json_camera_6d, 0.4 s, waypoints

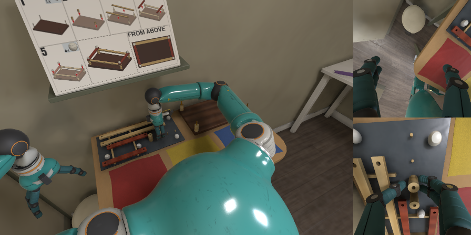R -93 79 906, 2 72 70, 41 63 -66, 25, tips 0 -21 146, 12 21 146, -12 21 147. L -360 228 550, 3 72 70, 60 -57 56, 126, tips 0 75 145, 12 -74 147, -12 -74 147. Base. Camera 719, -3 -72 -69
{"right": {"position": [-0.093, 0.079, 0.906], "rotation": [0.913, -0.298, 0.280, 0.408, 0.629, -0.661], "gripper": 0.025, "thumb": [0.000, -0.021, 0.146], "index": [0.012, 0.021, 0.146], "middle": [-0.012, 0.021, 0.147]}, "left": {"position": [-0.360, 0.228, 0.550], "rotation": [-0.800, -0.401, 0.447, 0.599, -0.572, 0.560], "gripper": 0.126, "thumb": [0.000, 0.075, 0.145], "index": [0.012, -0.074, 0.147], "middle": [-0.012, -0.074, 0.147]}, "base": [0.000, 0.000, 0.000]}

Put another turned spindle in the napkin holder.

{"right": {"position": [-0.093, 0.079, 0.906], "rotation": [0.913, -0.298, 0.280, 0.408, 0.629, -0.661], "gripper": 0.010, "thumb": [0.000, -0.012, 0.146], "index": [0.012, 0.013, 0.147], "middle": [-0.012, 0.014, 0.147]}, "left": {"position": [-0.360, 0.228, 0.550], "rotation": [-0.800, -0.401, 0.447, 0.599, -0.572, 0.560], "gripper": 0.126, "thumb": [0.000, 0.075, 0.145], "index": [0.012, -0.074, 0.147], "middle": [-0.012, -0.074, 0.147]}, "base": [0.000, 0.000, 0.000]}
